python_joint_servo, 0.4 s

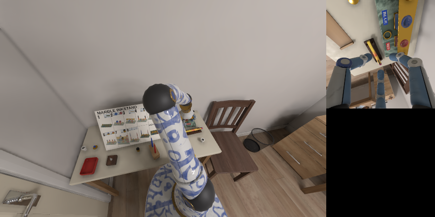R joints -32 36 -58 117 32 33 7, 478 -164 963, 12 -27 -96, 64 -71 28, 47, tips 0 -31 146, 27 16 146, -27 16 146. Torso joints 571. Base. Camera 19 132 1598, 69 -16 -70, -23 -97 0
arm.servo_j([-0.561, 0.625, -1.006, 2.048, 0.551, 0.580, 0.117])
arm.gripper.move(0.047)
arm.move_thumb(0.000, -0.031, 0.146)
arm.move_index(0.027, 0.016, 0.146)
arm.move_middle(-0.027, 0.016, 0.146)
torso.move(0.571)
base.move(0.000, 0.000, 0.000)

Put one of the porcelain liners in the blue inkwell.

arm.servo_j([-0.643, 0.686, -1.139, 2.282, 0.894, 0.323, 0.565])
arm.move_thumb(0.000, -0.031, 0.147)
arm.move_index(0.027, 0.015, 0.146)
